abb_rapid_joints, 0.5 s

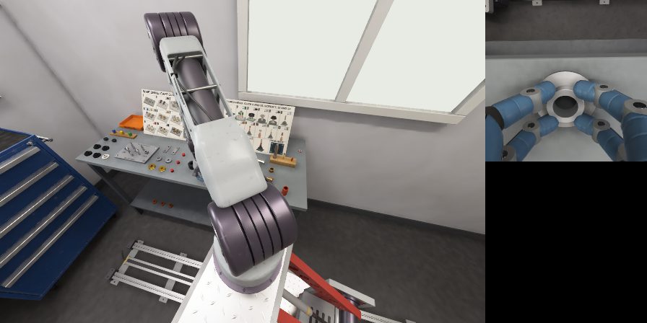R joints 40 55 116 -1 9 -49, 560 -300 820, 0 -1 -100, 98 18 0, 16, tips 18 -17 146, 18 15 146, -18 15 146, -18 -16 146. Torso joints 545. Base. Camera 160 117 1518, 28 -63 -72, -91 -41 0
MoveAbsJ [39.5,55.0,115.9,-0.7,8.7,-49.3], vmax, fine, tool0;
g_MoveTo 16.1;
Set_thumb [18.5,-17.0,146.0];
Set_index [18.4,15.1,145.6];
Set_middle [-18.4,15.4,145.7];
Set_ring [-18.4,-15.9,145.8];
Set_torso [545.1];
Set_base [0.0,0.0,0.0];

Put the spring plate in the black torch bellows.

MoveAbsJ [40.8,50.7,118.0,-0.6,10.9,-50.6], vmax, fine, tool0;
g_MoveTo 1.1;
Set_thumb [18.2,-7.6,142.5];
Set_index [18.4,1.7,140.4];
Set_middle [-18.4,1.9,140.8];
Set_ring [-18.4,-2.3,140.8];
Set_base [0.1,0.0,0.0];
